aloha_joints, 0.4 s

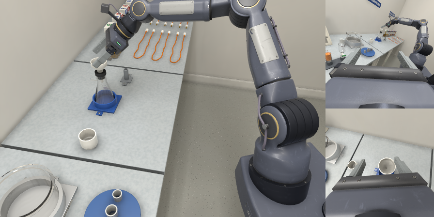R joints -94 -36 -117 70 -20 40 140, 515 -633 235, 74 -4 -67, -6 -100 0, 86. L joints 30 24 2 107 60 87 57, 423 181 260, 15 -99 -7, -96 -16 24, 110. Torso joints 450. Camera 494 124 664, -21 -71 -67, -97 26 4
[0.518, 0.421, 0.033, 1.872, 1.042, 1.514, 0.986, 1.00, -1.648, -0.622, -2.050, 1.228, -0.352, 0.699, 2.449, 0.78, 0.450]

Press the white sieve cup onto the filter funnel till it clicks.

[0.518, 0.421, 0.033, 1.872, 1.042, 1.513, 0.987, 1.00, -1.696, -0.650, -2.000, 1.356, -0.362, 0.694, 2.364, 0.78, 0.450]
